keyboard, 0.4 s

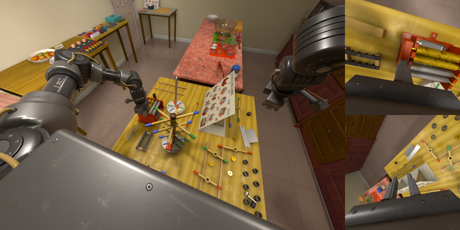R 392 339 305, 42 86 28, -60 50 -63, 26. L -197 657 485, 0 100 1, 32 -1 95, 0. Base. Head 22 54. Camera 758, 0 81 59, 100 0 0

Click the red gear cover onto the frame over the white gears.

L> f8
